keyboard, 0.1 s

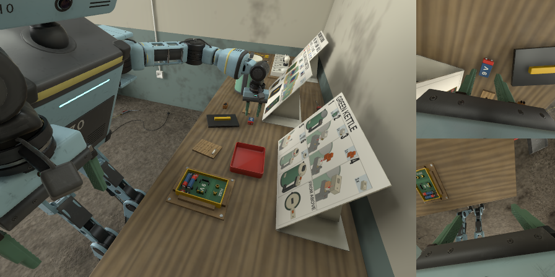R -191 275 156, 1 100 0, -31 1 -95, 110. L 233 510 840, 1 100 0, -98 2 21, 42. Base. Camera 560, 2 63 78, 100 -4 0

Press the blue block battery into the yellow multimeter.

-
